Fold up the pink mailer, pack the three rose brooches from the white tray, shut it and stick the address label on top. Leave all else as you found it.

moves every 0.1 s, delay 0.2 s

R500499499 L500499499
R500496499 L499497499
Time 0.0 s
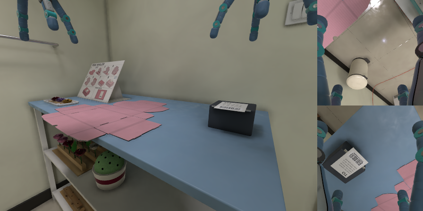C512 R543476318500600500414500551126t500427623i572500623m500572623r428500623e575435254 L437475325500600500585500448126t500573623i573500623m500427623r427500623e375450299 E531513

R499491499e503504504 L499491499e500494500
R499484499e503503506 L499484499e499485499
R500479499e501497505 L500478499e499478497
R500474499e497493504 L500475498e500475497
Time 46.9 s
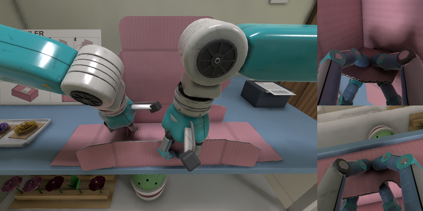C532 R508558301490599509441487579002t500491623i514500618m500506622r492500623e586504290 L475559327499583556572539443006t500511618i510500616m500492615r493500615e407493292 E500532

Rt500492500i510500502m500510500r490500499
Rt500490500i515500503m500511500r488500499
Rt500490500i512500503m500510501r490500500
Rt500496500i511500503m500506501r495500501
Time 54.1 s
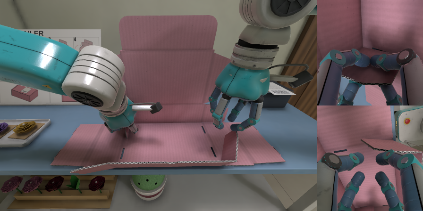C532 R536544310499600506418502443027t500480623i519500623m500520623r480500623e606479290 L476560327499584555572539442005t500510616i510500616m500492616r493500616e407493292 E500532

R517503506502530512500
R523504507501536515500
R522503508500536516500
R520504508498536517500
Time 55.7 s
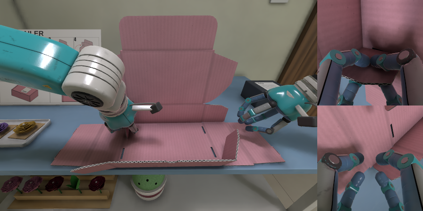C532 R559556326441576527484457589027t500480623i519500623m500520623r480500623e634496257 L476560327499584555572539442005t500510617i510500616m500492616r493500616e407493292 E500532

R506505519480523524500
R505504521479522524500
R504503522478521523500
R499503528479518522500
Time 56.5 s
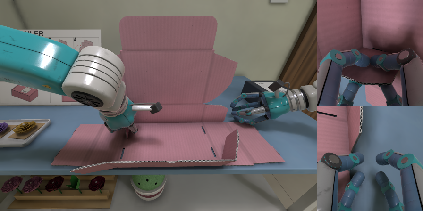C532 R561561345419547534551528581027t500480623i519500623m500520623r480500623e622513260 L476560327499584555572539442005t500510617i510500616m500492616r493500616e407493292 E500532

R486500470500500499500
R496500459499500496500
R494498460497500493500
R490496466495500488500e522460504
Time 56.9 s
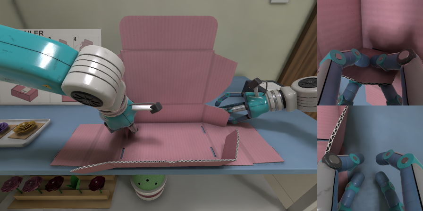C532 R550561344418546535552532579026t500480623i519500623m500520623r480500623e620514261 L476560327499584555572539442005t500510617i510500617m500492616r493500616e407493292 E500532

R488495471493500483500e514446522
R488494482492500481500
R488493496492501480500
R486492504493502478500
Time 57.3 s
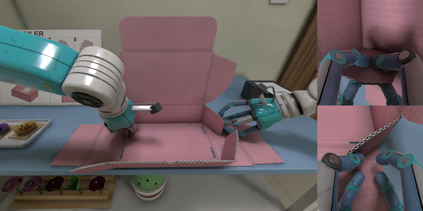C532 R546561328428562531557528577026t500480623i519500623m500520623r480500623e629498262 L476560327499584555572539442005t500510617i510500616m500492616r493500616e407493292 E500532

R475492503496503478500
R465492500501504480500
R462492503506505483500
R463495507509504487500
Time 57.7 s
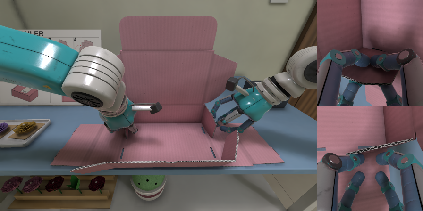C532 R540558327451583526565515574025t500481623i519500623m500520623r480500623e622486276 L476560327499584555572539442005t500510617i510500617m500492616r493500616e407493292 E500532

R472497510509504491500i504500502
R483499510506503494500i504500502
R492499506503501497500
R499498502500500500500i503500501
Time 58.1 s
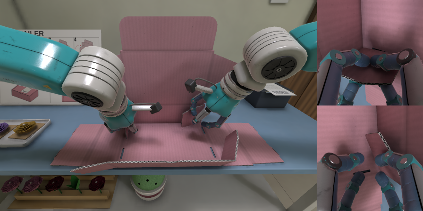C532 R526556329470587538571494570026t500480623i518500622m500520623r480500623e608489286 L476560327499584555572539442005t500510617i510500617m500492616r493500616e407493292 E500532

R512490497494498506500i503500501e518487493
R525482494489495513500e534478484
R532480493487494518500e541477476
R533483492487494519500i501500500
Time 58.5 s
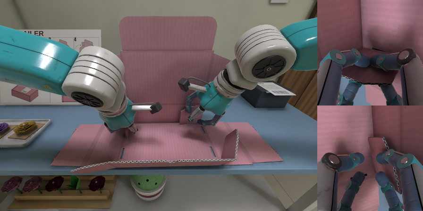C532 R526555330469587537571495570026t500480623i521500624m500520623r480500623e608488286 L476560327499584555572539443005t500510617i510500617m500492616r493500616e408493292 E500532

R534487492487494519500i499500499
R533490491488495518500
R521494494493497512500i498500499
Ri499500500
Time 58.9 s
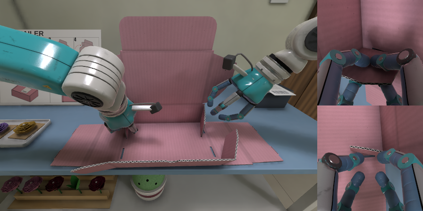C532 R540548326445581517562526574026t500480623i522500624m500520623r480500623e624480276 L476560327499584555572539443005t500510617i510500617m500492616r493500616e407493292 E500532

hold
hold
L499505500
L500500502
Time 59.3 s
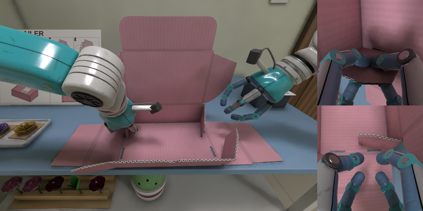C532 R545546325436576511556537574026t500480623i520500623m500520623r480500623e628482271 L476560327499584555572539443005t500510617i510500617m500492616r493500616e407493292 E500532

R500499500 L500499502
hold
Li482500487m500516488r516500488
hold
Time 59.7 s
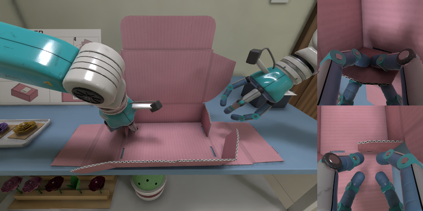C532 R545546325436576511556537574026t500480623i520500623m500520623r480500623e628482270 L476559327498584554572538442004t500510617i510500617m500492616r493500616e408493292 E500532

hold
hold
R523507495497498507500t500496500i504500500m500504500r496500500
R546514491494496514500t500488500i512500500m500513500r488500500 L500501500500500499500
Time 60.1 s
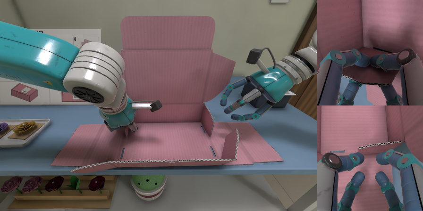C532 R545546325436576511556537574026t500480623i520500623m500520623r480500623e628482270 L476559327498584554572538442004t500510617i510500617m500492616r493500616e408493292 E500532

R557516489493496518500t500481500i519500500m500520500r481500500 L498501500500500495500
R554515490494496518500 L496501500500500490500
R549516492496497515500 L493502500500500487500
R544518496498499511500 L494502500500500487500
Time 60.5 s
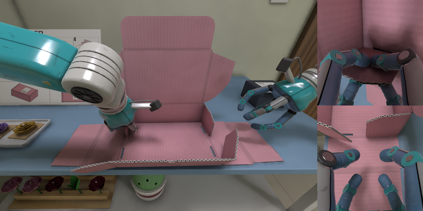C532 R560551322424565503546551573046t500469624i529500623m500529623r471500624e633490261 L475559327501584554573536442004t500510617i510500617m500492616r493500616e406493291 E500532

R534515498500500507500 L494502499500500487500
R521510499500500504500 L494503499500500487500
R510505500500500502500 L495503499
hold
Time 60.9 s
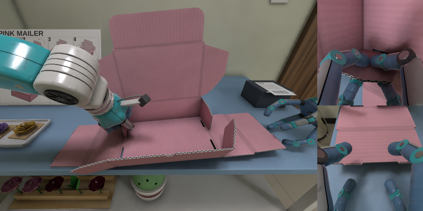C532 R579558320414551499535561572066t500460623i539500623m500540623r461500624e633499255 L474559327516583554578523442004t500510617i510500617m500492616r492500616e396494287 E500532

L499502500499500499500
hold
hold
hold
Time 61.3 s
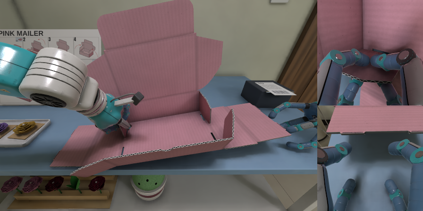C532 R582559320413549499533561571066t500460623i539500623m500540623r461500624e633500255 L473559327522581554579518442004t500510617i510500617m500492616r492500616e393495285 E500532

hold
R500498499
hold
hold
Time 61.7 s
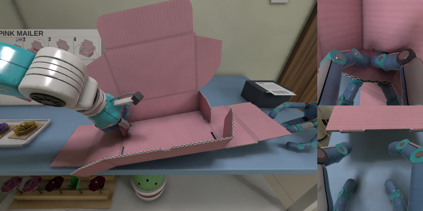C532 R582559320413549499534561571066t500460623i539500623m500540623r461500624e633500256 L473559327522581554579518442004t500510617i510500617m500492616r492500616e393495285 E500532

hold
R493492509500497500500
R485487517500496500500e490495521
R477489514500497500500e491496517
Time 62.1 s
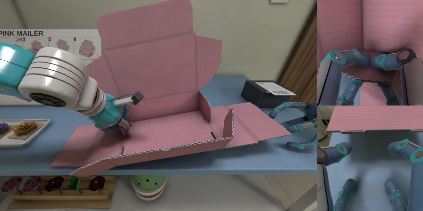C532 R582559320413549499534561572066t500460623i539500623m500540623r461500624e633500255 L473559327522581554579518442004t500510617i510500617m500492616r492500616e393495285 E500532

R475495504 L500502499499499501500
R474498498 L503502500499499507500
R474497498 L507502500499500514500
R478489499500500505500 L508501500499500518500
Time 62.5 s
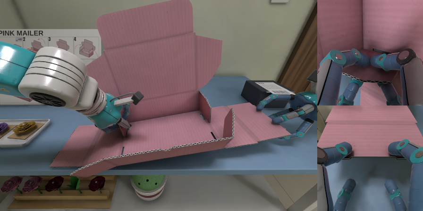C532 R573555324413549495531561573066t500460623i539500623m500540623r461500624e630499261 L473559327521581554579518442004t500510617i510500617m500492616r492500616e393495285 E500532

R483480499500500510500 L508501500498500518500
R483472498499500512500e499510495 L506501499498500515500
R480468498499500512500m500499500e498512494 L504501499499500511500
R476470499500500514500e494518494 L502501499499500510500
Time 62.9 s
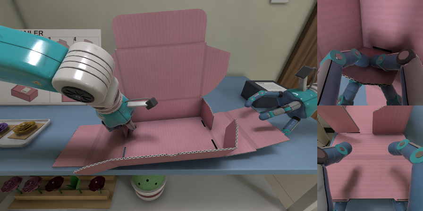C532 R564551324410543495526563573067t500460623i539500623m500540623r460500623e629500261 L475559328501585553573535442004t500509617i510500617m500492616r493500616e405493291 E500532

R474474499500500516500e489524495 L502501499499500509500
R474480498499500516500r501500499e485528496 L502501499499500506500
R473484498499500516500e481530496
R473489498499500515500e478530496
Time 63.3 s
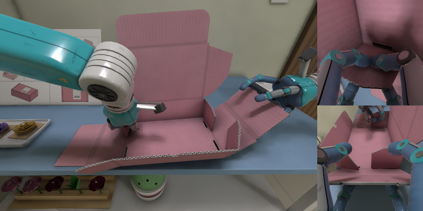C532 R554539323403524495513568572067t500460623i539500623m500541623r460500623e627508259 L476559328489584553568545442004t500509616i510500617m500492617r493500616e413492294 E500532

R475493498499500513500m500498500e478527497
R479495498500500508500e484518499
R484498498500500505500r499500501
R492503499500500506500 L499501499499500499500
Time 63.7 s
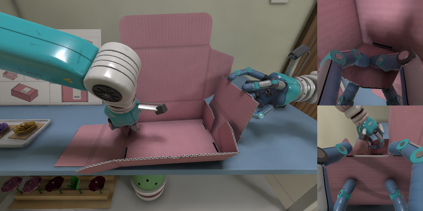C532 R543533323400503494498571571067t500460623i540500623m500541623r461500623e618520257 L476559328487584552567546442004t500509616i510500617m500492617r493500616e414491294 E500532

R498510499500500507500 L499501499500500497500
R500518499 L499501499500500496500
R499523500500500498500m500501500 L499501499500500496500
R497523499500500488500 L499501499499500495500
